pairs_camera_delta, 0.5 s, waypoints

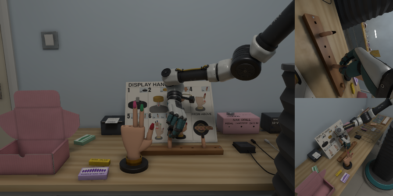R 97 146 891, -39 92 0, 38 16 -91, 7, tips 15 33 125, 24 54 125, 6 57 126, -10 40 63, -21 39 57. Base. Camera 387, -2 -98 -18

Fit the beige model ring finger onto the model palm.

position x=-43 y=-141 z=-27 rotation rx=+0.6 ry=+33.3 rz=+5.8 grip=-7 thumb thumb_x=+0 thumb_y=+3 thumb_z=-1 index index_x=+0 index_y=+0 index_z=+0 middle middle_x=+0 middle_y=-4 middle_z=-2 ring ring_x=+0 ring_y=+0 ring_z=+0 little little_x=+0 little_y=+0 little_z=+0 | base forward=+0 left=+0 turn_left=+0.0
